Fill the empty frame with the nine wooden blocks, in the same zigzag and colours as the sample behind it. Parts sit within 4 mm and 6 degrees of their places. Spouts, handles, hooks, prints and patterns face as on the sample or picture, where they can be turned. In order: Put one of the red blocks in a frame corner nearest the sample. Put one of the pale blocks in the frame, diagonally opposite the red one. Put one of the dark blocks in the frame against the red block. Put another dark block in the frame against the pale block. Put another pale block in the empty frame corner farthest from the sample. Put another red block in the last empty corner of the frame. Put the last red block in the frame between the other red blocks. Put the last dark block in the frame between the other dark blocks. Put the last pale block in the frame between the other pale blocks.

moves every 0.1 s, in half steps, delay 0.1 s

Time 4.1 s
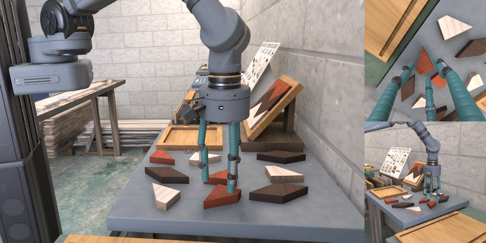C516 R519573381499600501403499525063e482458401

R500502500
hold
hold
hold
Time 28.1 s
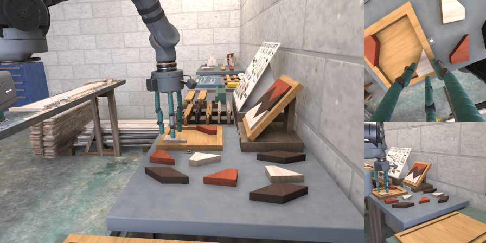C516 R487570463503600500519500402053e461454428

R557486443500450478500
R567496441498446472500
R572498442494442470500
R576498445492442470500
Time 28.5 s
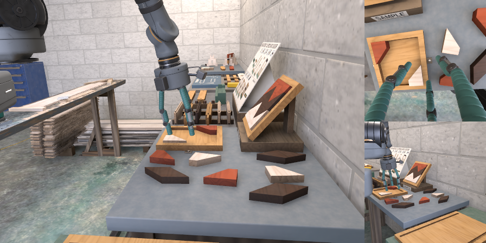C516 R499566451519598505552494415080e463448418

R578498446491444469500
R582500449489446468500
R587498451484448468500
R593496454483448466500
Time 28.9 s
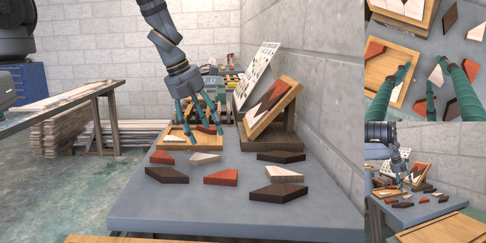C516 R516566439538592511579474445080e466450405

R596496460481450465500
R600498458478452464500
R604496462475452463500
R609496463474454460500
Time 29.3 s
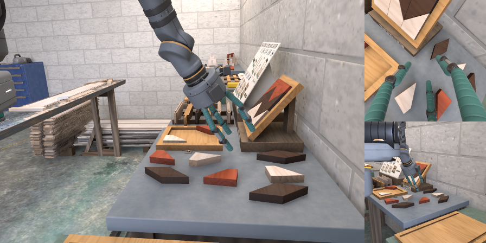C516 R537566430555582516583448483080e470460392

R611496468472458460500
R609498469471460463500
R595500476475468468500
R576504483481476474500
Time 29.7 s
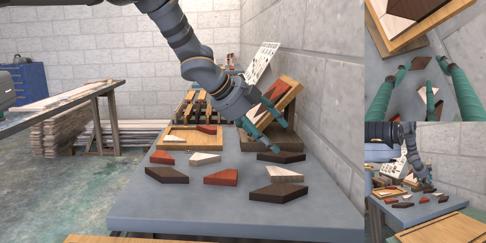C516 R560565423570569521565427523080e475473382

R552504488487486482500
R529504495492492488500
R513500500
hold
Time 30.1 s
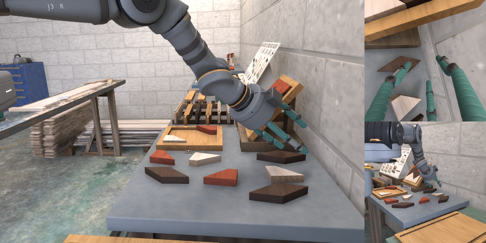C516 R572567420576561523551423538080e479483378

hold
hold
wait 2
R501504502
R501510502501500497500
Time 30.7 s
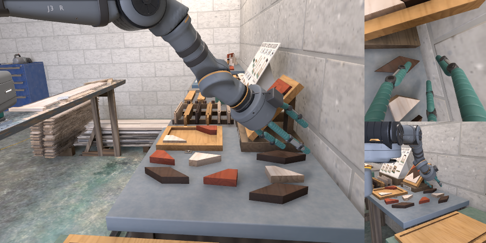C516 R572567420576561523550422539080e479484378

R502516504
R499520503
R499514503
R502510499
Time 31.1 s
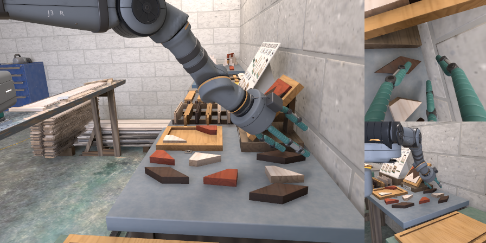C516 R572570421577560523549422538080e479487378

R508504489500498500500
R513504480
R516504474
R516502479500500500500
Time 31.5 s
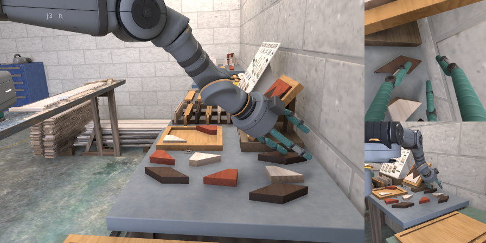C516 R574570419577560524549422538080e479489377

R511498486
R503492496
R495488509503504501500
R488486517510508502500
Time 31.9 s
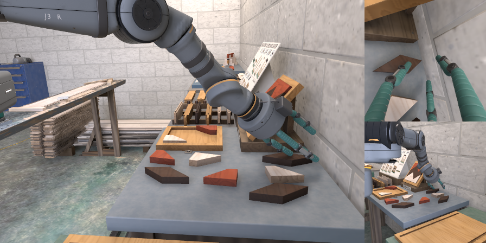C516 R576570416577560524549422538080e480489374

R480492528516512506500
R476496534521518507500
R478500533519516506500
R485502523512510503500
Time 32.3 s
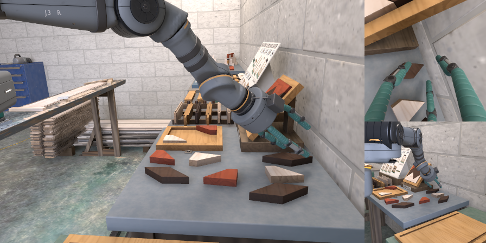C516 R572568421577560524555420524080e478487378

R494500510
R498500501
hold
hold
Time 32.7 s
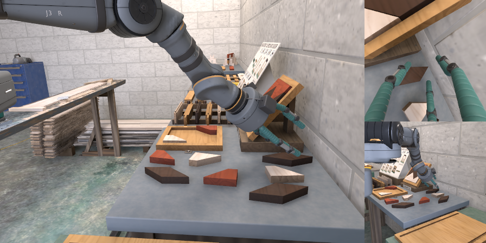C516 R570568424577559524557420517080e477487380

R498508501
R496516502501500502500
R496524502e496526500
R496526502500500500481
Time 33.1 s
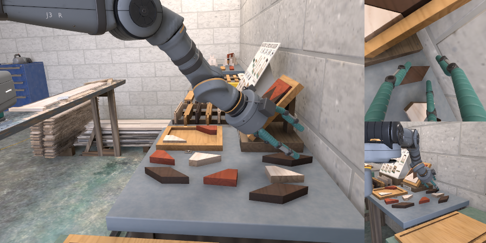C516 R570570425576560524557420517080e477488380

R496522502
R500510500
R500504500
R500502500
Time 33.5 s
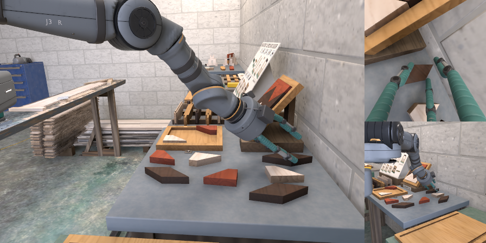C516 R569574425577560524557420517065e476493380

hold
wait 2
R500500500500500500507
hold
hold
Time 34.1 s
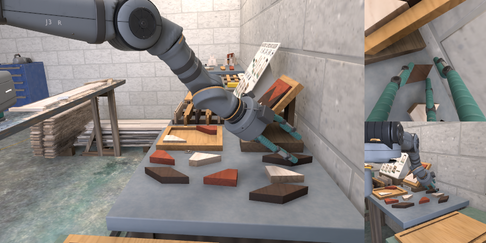C516 R569574425577560524557420517065e476493380

R500492500
R500482500
R496468500
R487460500
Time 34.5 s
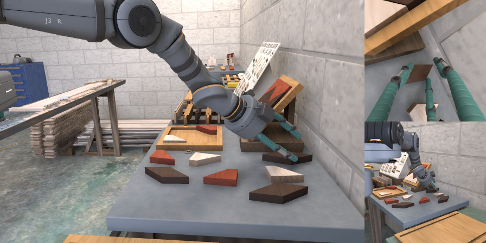C516 R569573425577560524557420517065e476491380

R464460504501502502500
R441468507499506503500
R418482514498508501500
R404496518498510501500
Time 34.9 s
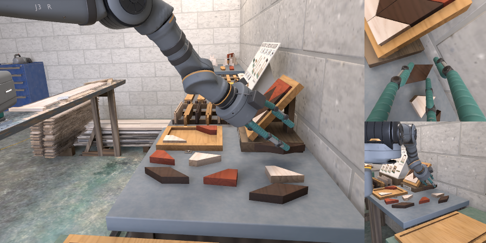C516 R561565425576560523558420516065e471481380

R401502521498510501500
R405502524499512503500
R412502530499512503500
R417502534498510501500e452486548
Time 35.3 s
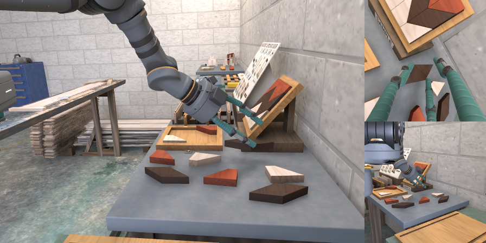C516 R540564430578561517560421512065e459474387

R421502539498510501500e453494550
R429500541498510501500
R436502547498510501500
R441504551500510500500
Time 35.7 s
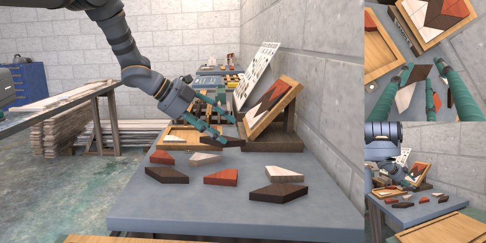C516 R523564438578561511561421508065e449472398

R447502555500510500500
R454500556498510501500
R463498560500510500500
R468500567500510500500e481518556
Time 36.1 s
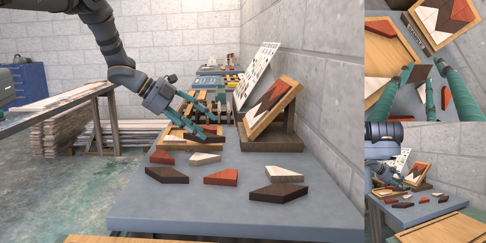C516 R511564449579562504561421504065e443472411

R474500570500510500500
R480498572499510498500
R485498579501510497500
R491500582501508497500
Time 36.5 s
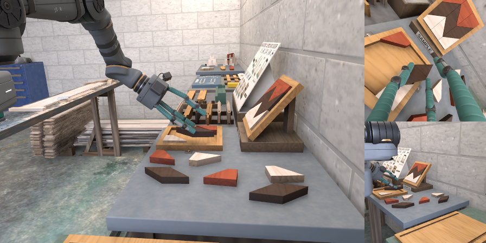C516 R506564464579562498562421499065e440477425

R498502583499508498500e495522580
R502502581499508498500e495522585
R503504574501506497500e491518573
R505508560501504497500e491520564
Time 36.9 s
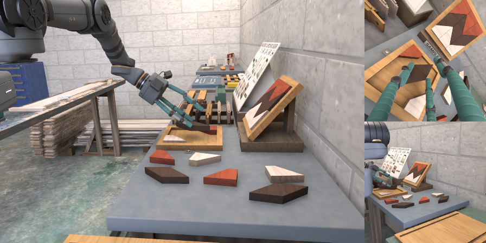C516 R505564482579561491561421495065e438483443

R506506539e494516538
R504504522502500499500e497510521
hold
R501500502
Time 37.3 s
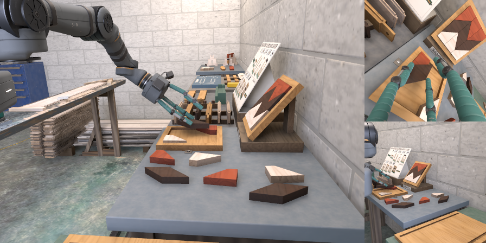C516 R506566491579560489560420493065e437486453

hold
hold
R501504502502500499500
R499508503
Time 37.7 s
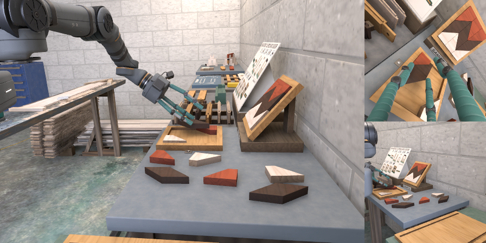C516 R506566491579560490560420493065e437486453

R499512503
R500516500
R500518500
R501516502
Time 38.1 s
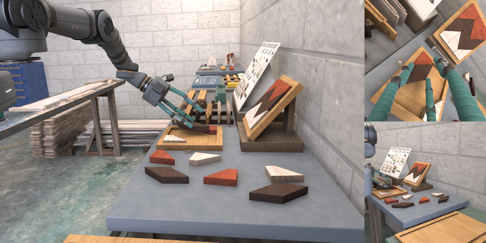C516 R506569492579560490559420492065e437489453

R499514503
R500512504
R500508504
R499506503499500498510
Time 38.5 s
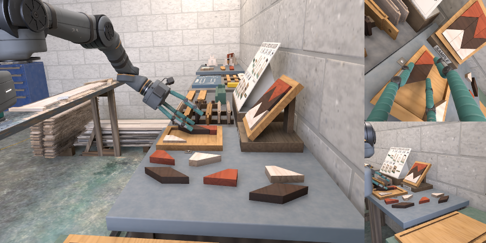C516 R506572492579560490559420492065e437492454

R499502503499500498505
hold
hold
hold
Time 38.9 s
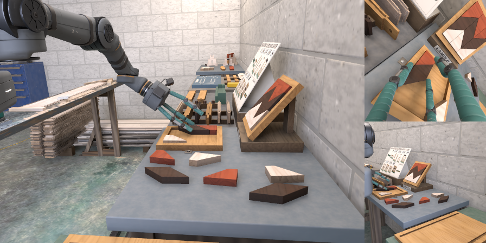C516 R506572493580559489559419493070e436493455

hold
R500494500
R501484497
R499474489501500502500
R496472478501500502511
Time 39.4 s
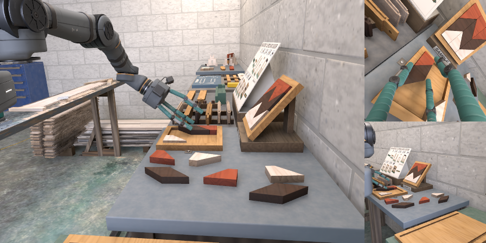C516 R506570492580559490559420493070e436491454

R490480456
R484488435501500502500
R480496414500500504500
R477500402500498504500
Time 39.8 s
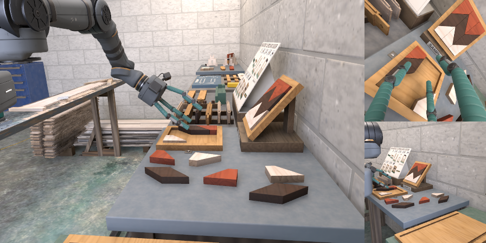C516 R503566481579561491560420492081e437481448

R477500398500500504500
R477500398498500505500
R476502396498500505500
R474502397500500504500
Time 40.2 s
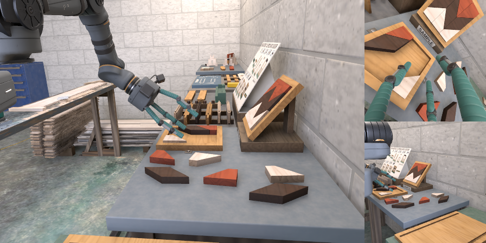C516 R498566459577563493563422493081e437471435

R475500399500500504500
R476500396498500505500
R477502398499500507500
R477502398
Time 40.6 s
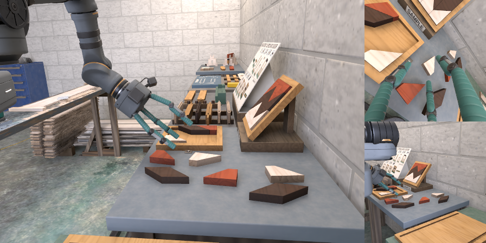C516 R492566436575566494565424494081e435463423

R476502401500500504500
R476504405500500504500e489484445
R480508418498500505500
R487510437
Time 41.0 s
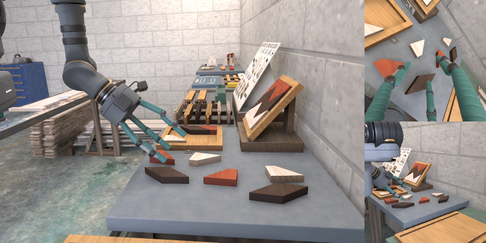C516 R487567415573568495568427494081e432459411

R492510461
R495508480
R497502490
hold
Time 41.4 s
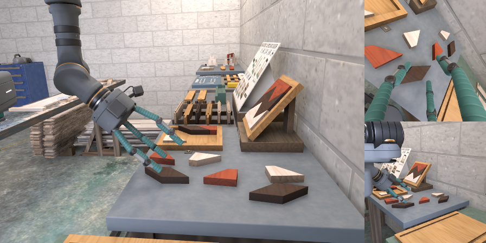C516 R485569407572569495568427494081e432459407

hold
hold
hold
hold
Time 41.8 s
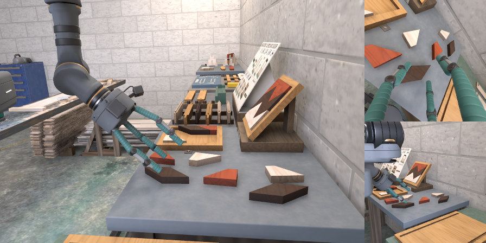C516 R485568407572569494569427494081e432459407

R502510499501500502500
R502518499
R502524499
R502528499500500500481
R503522501
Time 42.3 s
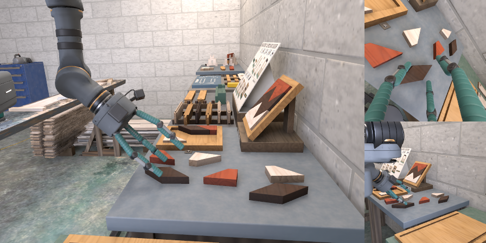C516 R486572407572569494569428494081e432462407

R500512500
hold
hold
R500500500
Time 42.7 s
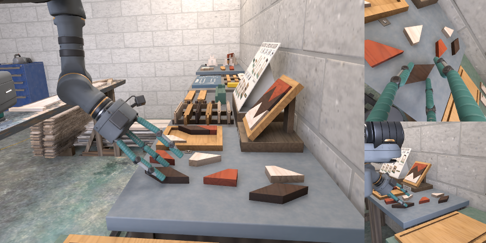C516 R486575407572569495569428494065e433465408

hold
hold
R500500500500500500506
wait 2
R500492500
R500482500
R501468502
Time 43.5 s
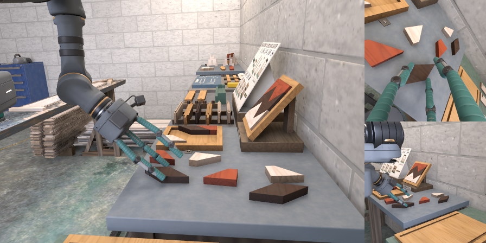C516 R486574407572569495569428494065e433465408

R503458510
R510460529
R517468552500502500500
R523482575e511492523
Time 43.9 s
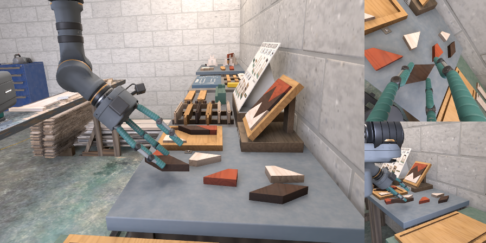C516 R487566410572570495569428494065e433457407

R528494589499502498500
R529498595
R528500598502500499500
R529500600502502499500
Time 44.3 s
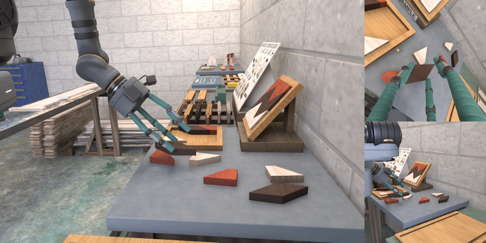C516 R492564428572569493569428493065e437457415

R530498599
R530500597
R527502591502500499500
R524504577
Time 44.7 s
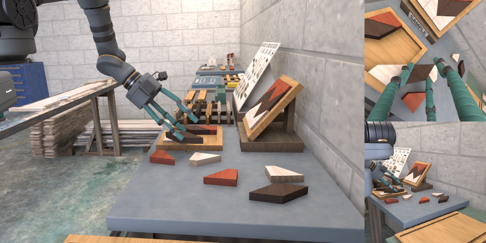C516 R499564450571570492569428492065e440461428

R518508560501500497500
R513508540
R506504522
R504502507
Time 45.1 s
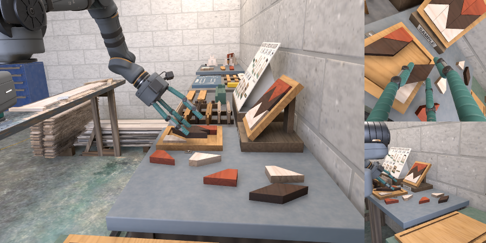C516 R503566464572569491569428492065e442467437

hold
hold
hold
R499504498501502502500
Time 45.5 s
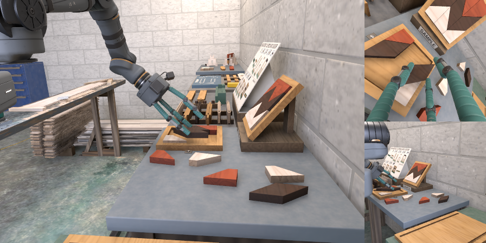C516 R503566465572569492568428491065e442468437

R499508498
R499514498
R500518500e501520497
R500518500
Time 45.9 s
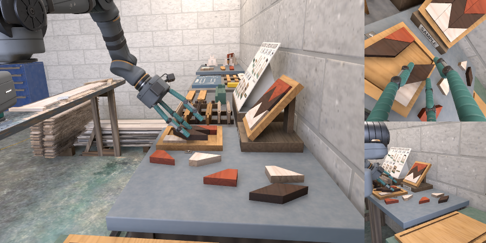C516 R503568464571569491569428491065e442469437

R499516498
R500514496
R500512496
R498508496
